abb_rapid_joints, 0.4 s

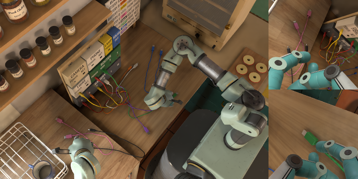R joints 94 13 -122 115 -127 120 158, 358 -182 37, -9 -64 -76, 11 76 -65, 20, tips 0 27 99, 11 7 146, -12 7 147. L joints 128 78 -107 121 -109 77 0, 485 339 297, 58 -27 -77, 70 -32 64, 20, tips 0 -28 100, 12 -7 146, -11 -7 146. Torso joints 389. Base. Camera 148 435 1333, 27 -36 -89, -77 -64 2
T_ROB_R: MoveAbsJ [94.3,12.6,-122.5,114.6,-127.5,120.5,157.6], vmax, fine, tool0;
T_ROB_R: g_MoveTo 20.3;
T_ROB_R: Set_thumb [0.0,27.3,99.4];
T_ROB_R: Set_index [11.4,6.9,146.5];
T_ROB_R: Set_middle [-11.6,7.2,146.6];
T_ROB_L: MoveAbsJ [127.6,77.5,-107.2,121.2,-108.6,76.6,0.0], vmax, fine, tool0;
T_ROB_L: g_MoveTo 20.2;
T_ROB_L: Set_thumb [0.0,-27.6,100.4];
T_ROB_L: Set_index [11.6,-6.9,146.5];
T_ROB_L: Set_middle [-11.4,-6.6,146.3];
Set_torso [388.7];
Set_base [0.0,0.0,0.0];

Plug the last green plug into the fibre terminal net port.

T_ROB_R: MoveAbsJ [91.2,14.6,-123.9,114.2,-130.8,119.1,158.4], vmax, fine, tool0;
T_ROB_R: g_MoveTo 20.9;
T_ROB_R: Set_thumb [0.0,28.6,102.2];
T_ROB_R: Set_index [11.4,6.8,147.2];
T_ROB_R: Set_middle [-11.6,7.1,146.7];
T_ROB_L: MoveAbsJ [127.3,77.7,-107.3,121.4,-108.8,76.1,0.2], vmax, fine, tool0;
T_ROB_L: g_MoveTo 20.5;
T_ROB_L: Set_thumb [0.0,-28.3,99.7];
T_ROB_L: Set_index [12.5,-7.6,145.9];
T_ROB_L: Set_middle [-11.0,-6.6,146.4];
Set_torso [392.7];
